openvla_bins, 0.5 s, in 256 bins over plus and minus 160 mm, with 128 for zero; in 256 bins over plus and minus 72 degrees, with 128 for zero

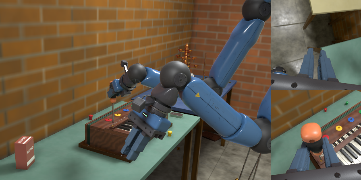R -97 16 1344, -46 36 81, 84 -12 53, 31. L -14 158 753, -49 86 14, -60 -45 66, 15. Base. Camera 677, 4 -96 -27

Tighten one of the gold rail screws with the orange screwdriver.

126 129 127 126 159 137 0 128 128 128 128 128 128 39 128 128 128
